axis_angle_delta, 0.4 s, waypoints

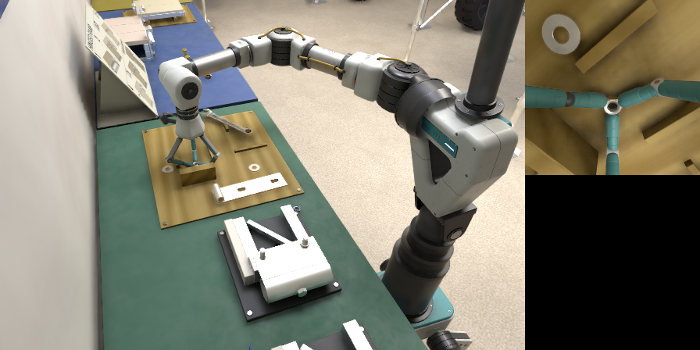R 607 -376 -21, 0 0 -100, -91 -41 0, 14, tips 0 -13 166, 11 7 167, -12 7 166. Base. Camera 658 509 730, -21 -72 -66, -96 28 0

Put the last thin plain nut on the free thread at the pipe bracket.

position: -0.5 2.1 10.2; rotation: -0.01 0.00 1.00 16.9; gripper: 0.1; thumb: 0.0 0.5 -0.2; index: -0.8 -0.5 -0.5; middle: 0.8 -0.5 -0.5
base: 0.0 0.0 0.0
